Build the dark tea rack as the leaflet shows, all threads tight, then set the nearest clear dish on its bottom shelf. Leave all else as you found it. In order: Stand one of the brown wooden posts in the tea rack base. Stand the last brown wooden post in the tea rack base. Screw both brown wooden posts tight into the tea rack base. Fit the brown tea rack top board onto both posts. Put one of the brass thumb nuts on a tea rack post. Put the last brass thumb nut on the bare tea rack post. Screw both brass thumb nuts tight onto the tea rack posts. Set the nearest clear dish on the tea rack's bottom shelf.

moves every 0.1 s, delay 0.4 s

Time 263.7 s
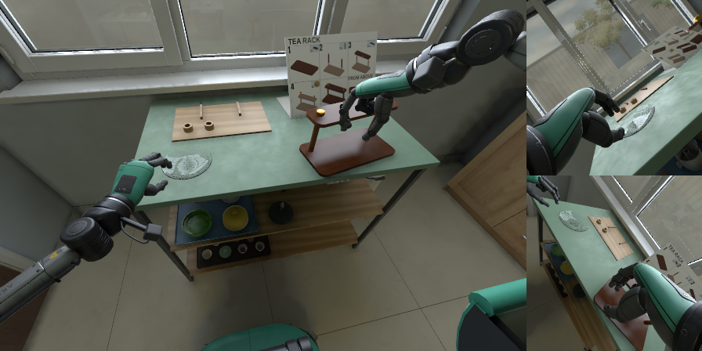C548 R553566343500600500436500577034t514522625i524571626m506571626r490540566l479539559e623529262 L437603340511570571490572431030t515476624i524431625m506431625r490460566l479461560e386575217 E489541

L500506502
L500513505
L500523509
L500528513500501500500
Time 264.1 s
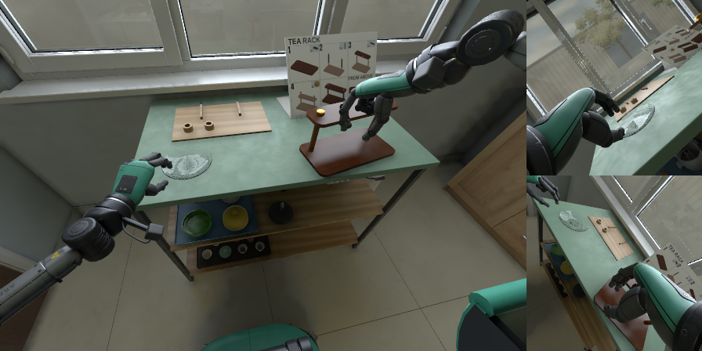C548 R553566343500600500436500577034t514522625i524571626m506571626r490540566l479539559e623529262 L437603340510570571490572431030t515476624i524431625m506431625r490460566l479461560e387576217 E489541

L500525514
L501516513e511511510
L502508512
L502505512
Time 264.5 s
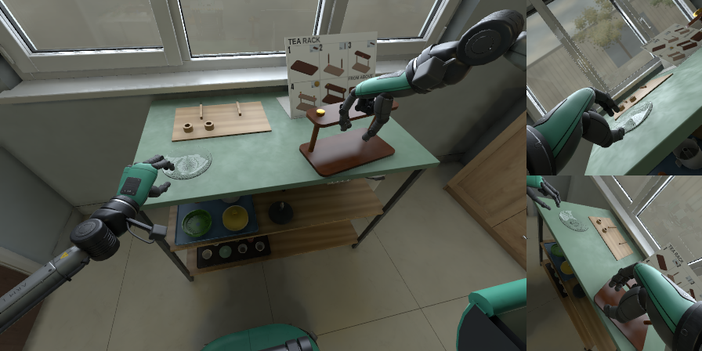C548 R553566343500600500436500577034t514522625i524571626m506571626r490540566l479539559e623529262 L437607342510570571490572431030t515476624i524431625m506431625r490460566l479461560e390579218 E489541

L502503513
L501502513
L502502512
L501501511
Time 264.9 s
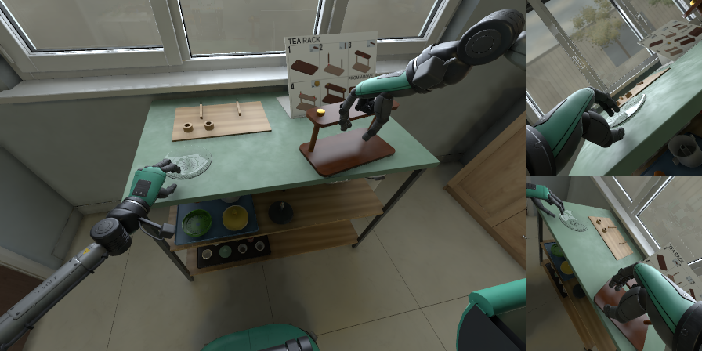C548 R553566343500600500436500577034t514522625i524571626m506571626r490540566l479539559e623529262 L438615348511570571489572431030t515476624i524431625m506431625r490460566l479461560e395585221 E489541

hold
L500500502
L500500500
hold
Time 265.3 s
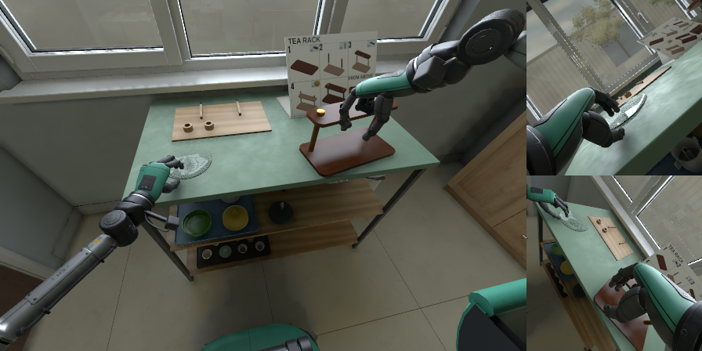C548 R553566343500600500436500577034t514522625i524571626m506571626r490540566l479539559e623529262 L439616353511570571489572431030t515476624i524431625m506431625r490460566l479461560e398587226 E489541

Lt500498500i500502500m500502500
Lt500495500i500504500m500505500
Li500504500
Lt500496500i500504500m500505500
Lt500496500i500504500m500505500
Lt500496500i500504500m500505500
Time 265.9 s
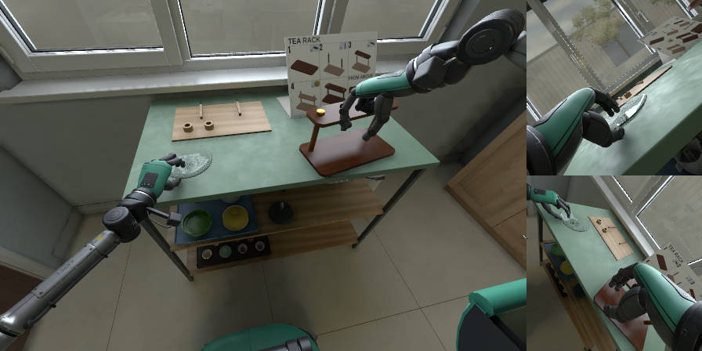C548 R553566343500600500436500577034t514522625i524571626m506571626r490540566l479539559e623529262 L439617355511570571489572431028t515475624i524432625m506432625r490460566l479461560e398587227 E489541

Lt500496500i500504500m500505500
Lt500496500i500504500m500505500
Lt500496500i500505500m500505500
Lt500496500i500505500m500505500
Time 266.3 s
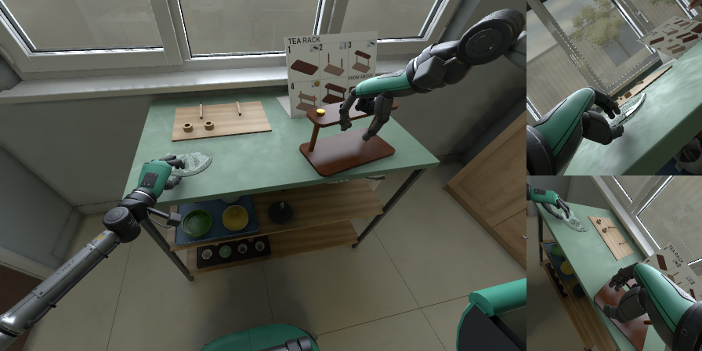C548 R553566343500600500436500577034t514522625i524571626m506571626r490540566l479539559e623529262 L439617355511570571489572431017t515469624i524437625m506438625r490460566l479461560e398587227 E489541

Lt500495500i500505500m500505500
Lt499495500i500505500m500505500
Lt499500500i500505500m500501500
Lt500491497i499503499m499504498
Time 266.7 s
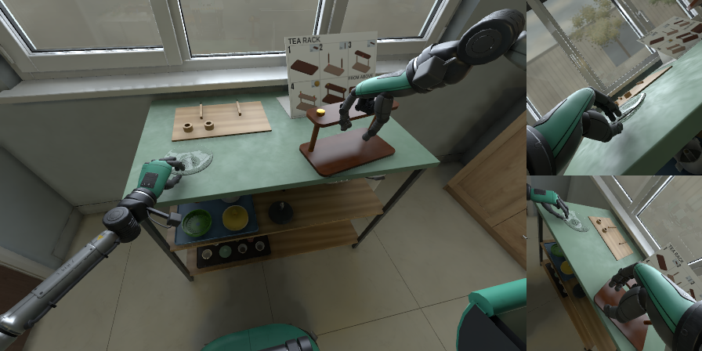C548 R553566343500600500436500577034t514522625i524571626m506571626r490540566l479539559e623529262 L439617355511570571489572431007t516465624i524442625m506444625r490460566l479461560e398587227 E489541

Lt503475489i497509495m499511493r500500497l500500498
Lt505462479i496515492m498518489l501500497
L500499500t506460476i496518490m498520487r500500497
L500494500t506461477r500500497l501499497
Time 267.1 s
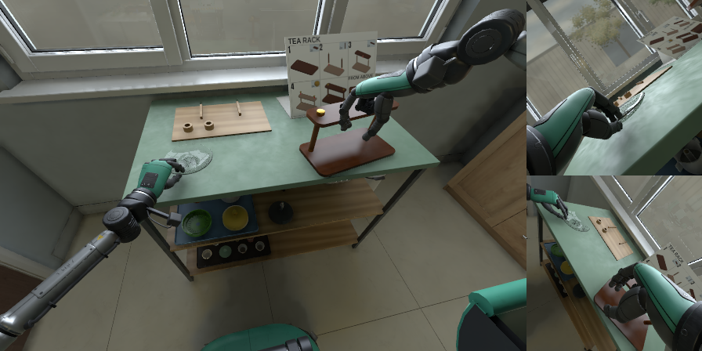C548 R553566343500600500436500577034t514522625i524571626m506571626r490540566l479539559e623529262 L439617355511570571489572431002t515464625i524447626m507447626r490460566l479461560e398587227 E489541

L500487500r500500497
L500478500r500500497l500500498
L501471500i497519491r500500497l500500498
L501462499
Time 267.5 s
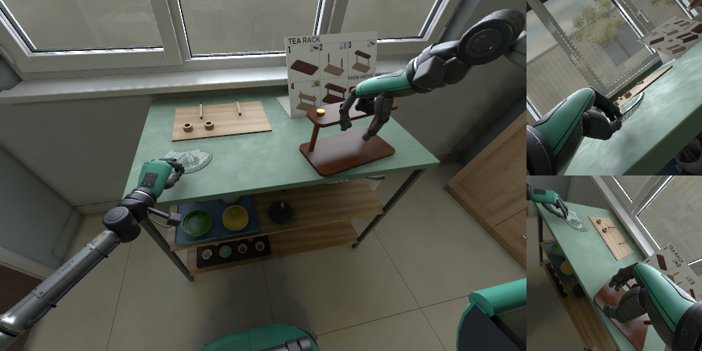C548 R553566343500600500436500577034t514522625i524571626m506571626r490540566l479539559e623529262 L439616355511569571489572431000t515460624i523448624m506448625r490460563l479461557e398587227 E489541

L501453498t505464479i497520490m498520487r500499497l500499498
L501446498i497522488l500499498e476464510
L502443498
L502442499
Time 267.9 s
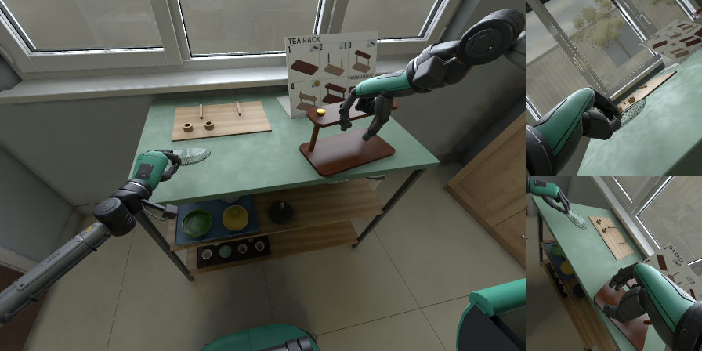C548 R553566343500600500436500577034t514522625i524571626m506571626r490540566l479539559e623529262 L439607355511570571490572431000t515458623i522446625m506448625r490460559l479460554e393582229 E489541

L502442499i495520489m497521486r500499499l500499499
L501442499
L503443497
L508445492i494520490m497522486r499498499e493475508
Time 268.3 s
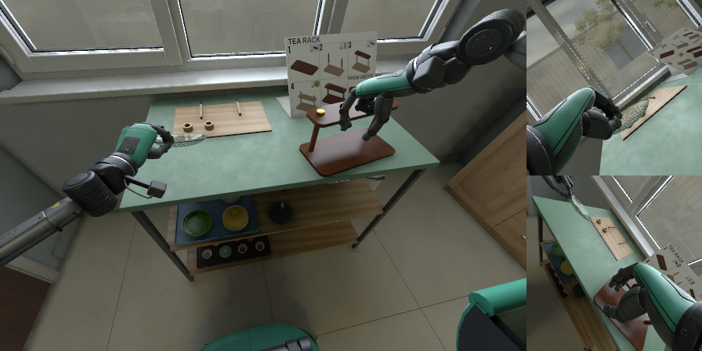C548 R553566343500600500436500577034t514522625i524571626m506571626r490540566l479539559e623529262 L439588354510570571490572431000t516458623i523446625m507448625r490459557l478459552e384568233 E489541

L516450487e496479509
L528463478e500489509
L538478471e504499511
L540491468
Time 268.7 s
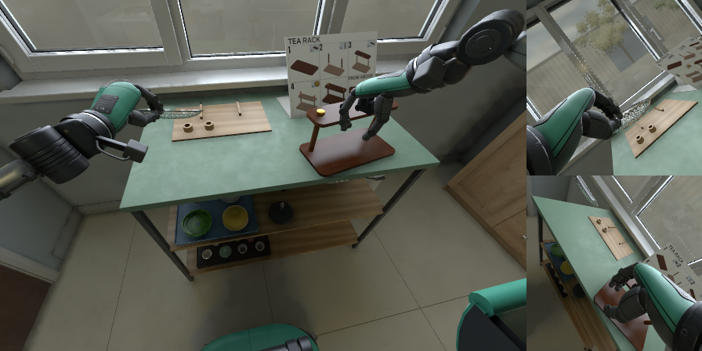C548 R553566343500600500436500577034t514522625i524571626m506571626r490540566l479539559e623529262 L440562354511570571490572431000t516458623i525447625m507447626r490458556l478458551e380557236 E489541

L537497471
L527499479
L516500488
L507500494
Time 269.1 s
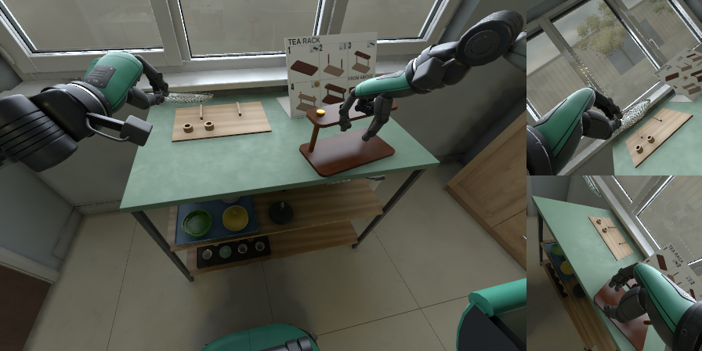C548 R553566343500600500436500577034t514522625i524571626m506571626r490540566l479539559e623529262 L452549344511570571489572431000t516458623i525446625m507447626r490457556l478458551e379552240 E489541

L504500497
Lt504465480m497523485
hold
hold
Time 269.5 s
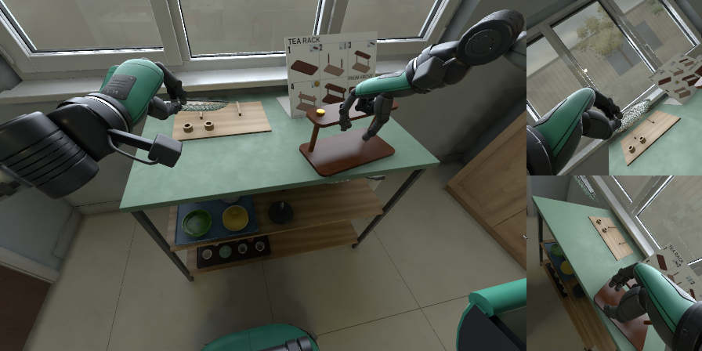C548 R553566343500600500436500577034t514522625i524571626m506571626r490540566l479539559e623529262 L462549337510570571490572431000t516458623i525446625m507447626r490457556l478458551e382555244 E489541

B497500500
B489500500
B483500500
B486500500
L501497496 B494499500
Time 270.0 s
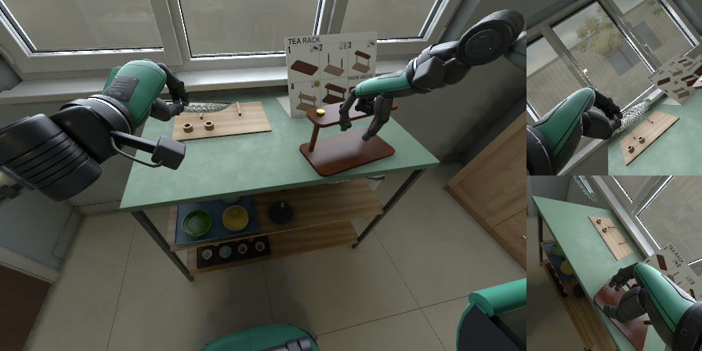C548 R553566343500600500436500577034t514522625i524571626m506571626r490540566l479539559e623529262 L463549336511570571489572431000t516458623i525447625m507447626r490457556l478458551e382556244 E489541

B499495500
B501489500
B501483500
B500477500
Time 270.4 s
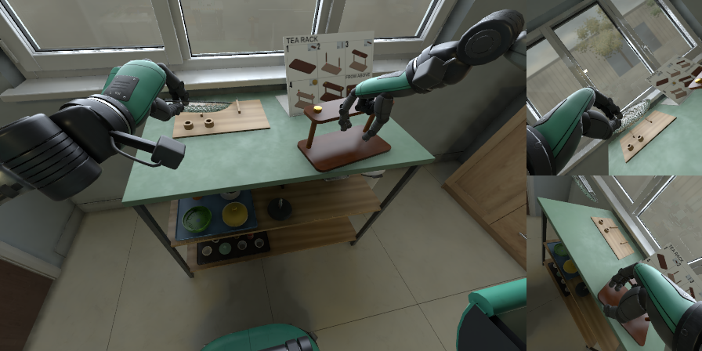C548 R553565343500600501436499577034t514522625i524571626m506571626r490540566l479539559e623529264 L462548336511569571489572432000t516458623i525447625m507447626r490457556l478458551e382556246 E489541

Lt504466481m497523484 B499472500
B500466500
B500462500
B500457501
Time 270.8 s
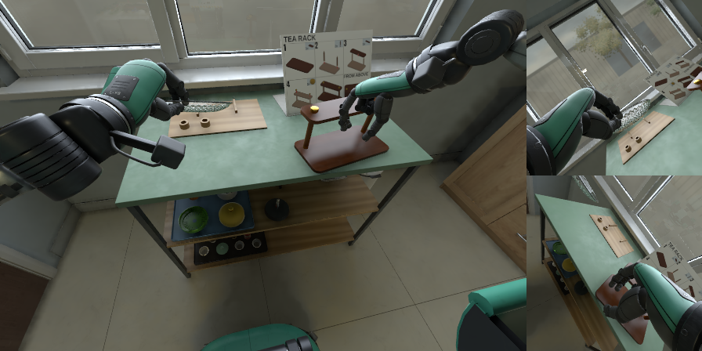C548 R553566343500600500436500577034t514522625i524571626m506571626r490540566l479539559e623529261 L463549336511570571490571431000t516458623i525447625m507447626r490457556l478458551e382556243 E489541

B500453501
B501448500
B500445500
B500441500
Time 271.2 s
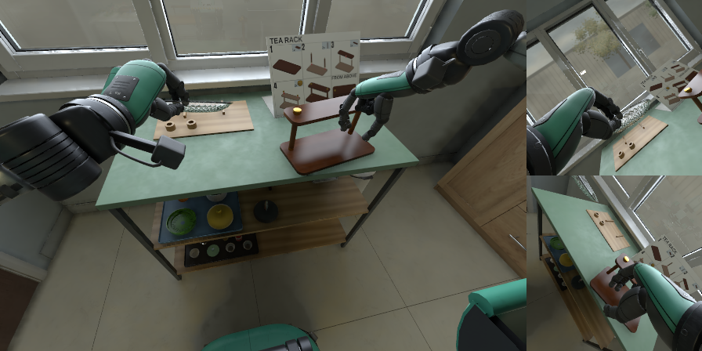C548 R553566343500600500436500577034t514522625i524571626m506571626r490540566l479539559e621529261 L463549336511570571490572431000t516458623i524447625m507447626r490457556l478458551e381556244 E489541

B500439501
B500437500
B500436501
B500434500
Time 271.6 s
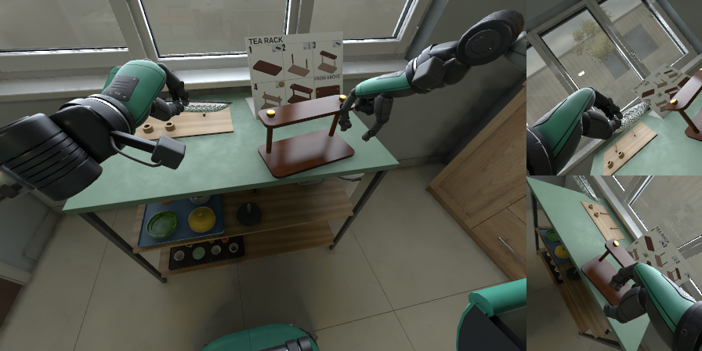C548 R553566343500600500436500577034t514522625i524571626m506571626r490540566l479539559e620529261 L463549336511570571489572431000t516458623i524447625m507447626r490457556l478458551e380556244 E489541

B500433501
B500433500
B500434501
Lm497524483 B500435500
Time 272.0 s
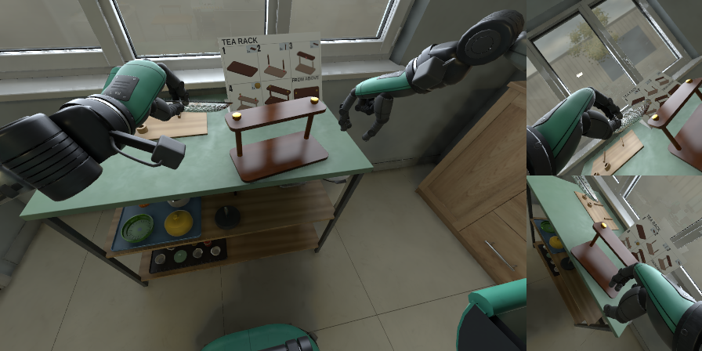C548 R553566343500600500436500577034t514522625i524571626m506571626r490540566l479539559e620529261 L463549336511570571489572431000t516458623i524447625m507447626r490457556l478458551e379556244 E489541

B500437500
B500439500
B500441501
B500443501
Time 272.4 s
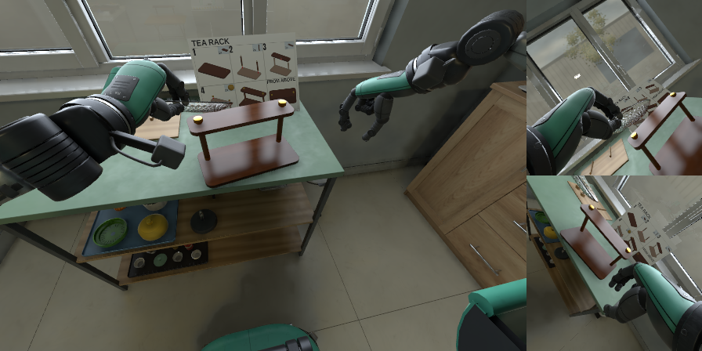C548 R553566343500600500436500577034t514522625i524571626m506571626r490540566l479539559e623529262 L463549336511570571489572431000t516458623i524447625m507447626r490457556l478458551e382556244 E489541

B500447500
B500451500
B500456500
B500460501
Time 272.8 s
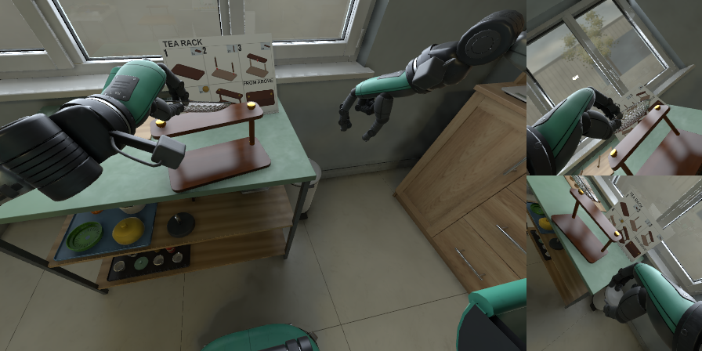C548 R553566343500600500436500577034t514522625i524571626m506571626r490540566l479539559e623529262 L463549336511570571489572431000t516459623i524447625m507448626r490457556l478458551e382556244 E489541

B500465500
B500470500
B500476500
B500481500
